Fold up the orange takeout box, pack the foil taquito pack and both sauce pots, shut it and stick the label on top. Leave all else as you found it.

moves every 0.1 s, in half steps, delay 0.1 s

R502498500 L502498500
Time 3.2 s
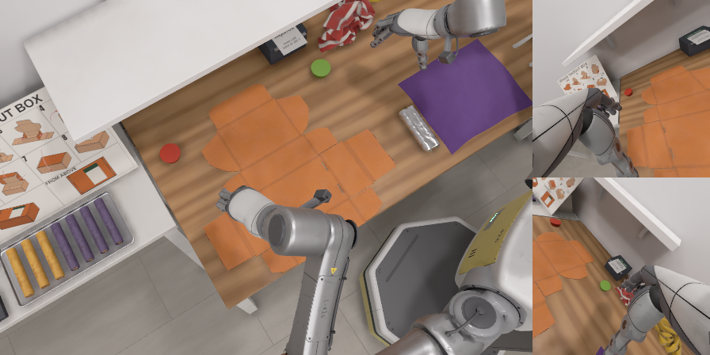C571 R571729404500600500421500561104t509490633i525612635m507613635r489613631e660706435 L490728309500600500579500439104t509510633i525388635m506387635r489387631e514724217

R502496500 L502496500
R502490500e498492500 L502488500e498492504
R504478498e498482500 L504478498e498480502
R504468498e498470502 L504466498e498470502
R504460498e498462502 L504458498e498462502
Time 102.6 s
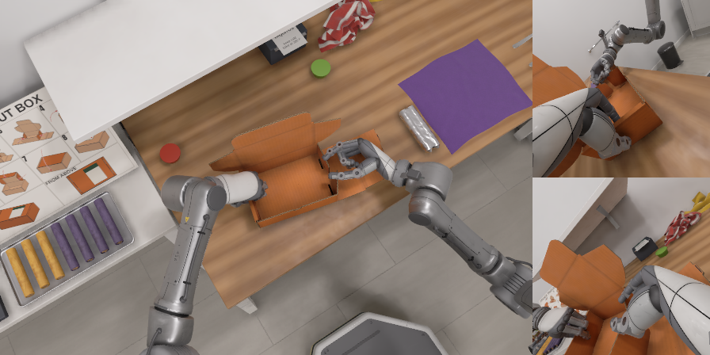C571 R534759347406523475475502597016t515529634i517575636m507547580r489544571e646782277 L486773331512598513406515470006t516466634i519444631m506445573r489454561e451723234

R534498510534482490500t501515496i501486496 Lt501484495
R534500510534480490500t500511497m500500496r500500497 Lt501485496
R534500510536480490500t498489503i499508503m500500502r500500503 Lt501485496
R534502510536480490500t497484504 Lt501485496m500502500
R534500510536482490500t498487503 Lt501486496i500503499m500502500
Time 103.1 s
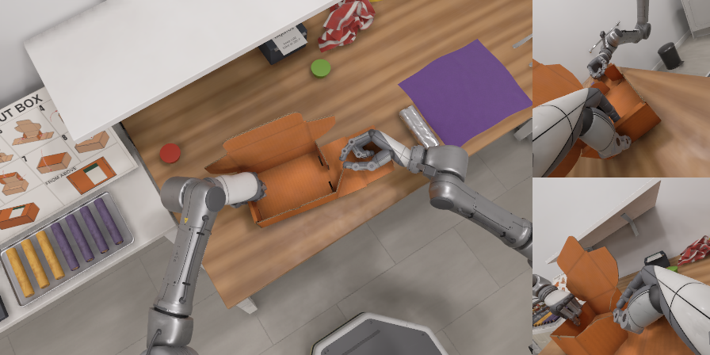C571 R543759350414540469458478588000t517541632i518562633m507547577r489544569e665770292 L485773331512598513406516470004t516465634i519444632m506446573r489454561e451724233

R534500510534482490500t499497500i499503500m500500502 Lt501487496
R532500506534482490500m500500501 Lt501487496
R530500508534480490500 Lt501486496
R530502506534480490500r500499499 Lt501486496
R532500508536482490500e536404550 Lt501486496
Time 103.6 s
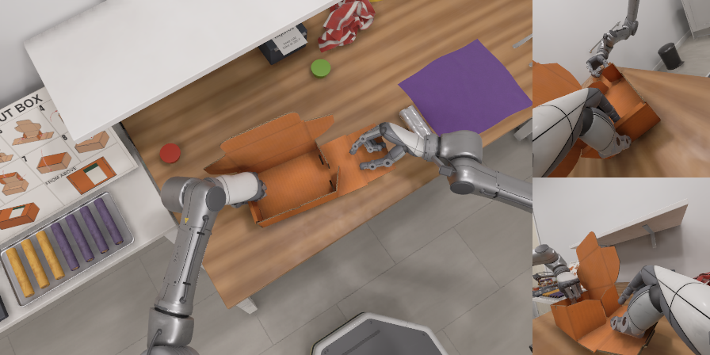C571 R551760352423556471443457570014t515529634i516572635m507547580r489544572e681750306 L486773331513598513406516470004t516465634i518444632m506446572r489454561e451724233

R534500508536482490500e526424534 Lt501486496
R532500506536482490500 Lt501486496
R530500506534480490500 Lt501486496
R530502504534480488500 Lt501486496
R530500504536480488500 Lt501486496
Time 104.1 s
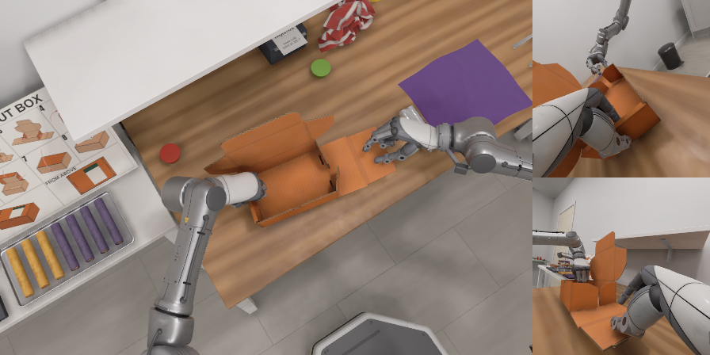C571 R560761355432570480429445544014t515530634i516572635m507547580r489543571e688733312 L486773331513598513406516470004t516465634i518444632m506446572r489454561e451724233

R530502504536482488500 Lt501486496
R532502506534482490500t500499500 Lt501486496
R532502506534482490500 Lt501486496
R530502506534480490500 Lt500486496
R530502506536480488500 Lt500487496m500502499
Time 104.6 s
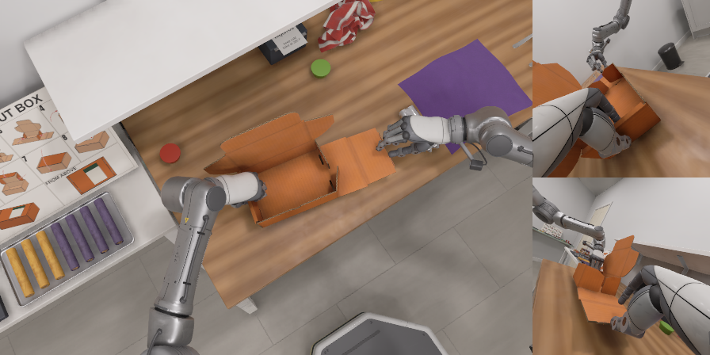C571 R570762358442581495419443511014t515529634i516572635m507547580r489543571e691733310 L486773331513598513406516470004t516465634i518444632m506447572r489454561e451724233

R530504504534482488500 Lt501485495i501506498
R530506504532484492500 Lt501485495
R528512504530484496500 Lt501485495
R522524502524486500500 Lt501485495
R516534500516490506500 Lt501484495m500502499
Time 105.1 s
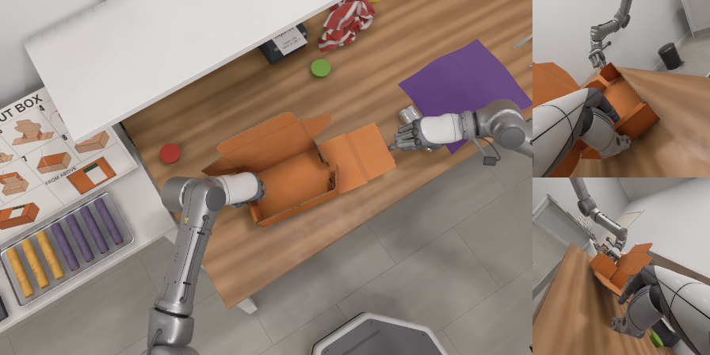C571 R577764360447584509415449484015t515529634i516572635m507547580r489543571e693732309 L486773331513598513406516470003t516465634i518444632m506447572r489454561e451724233

R512548500508494514500 Lt501484495
R506558500502496520500 Lt501484495
R500544498500498516500 Lt501485495
R498520498 Lt501484495m500501498
R500500498500500500500 Lt501484495
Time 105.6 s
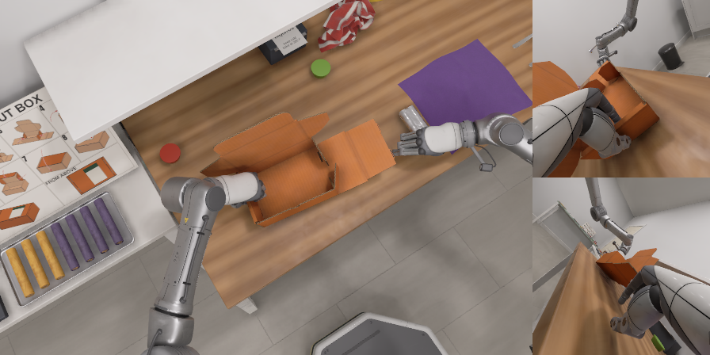C571 R579776361437577512423441476015t515529634i516572635m507547580r489543571e690746301 L486774331513598513406516469003t516465634i518444632m506448572r489454561e451724233

Lt500484495
Lt500485495m501502499
Lt500485496
R488492502500498500500t499497500i500503500 Lt500485495m500502499
R464478512500492500500t499494500i500507500e468494540 Lt500484495m500501498
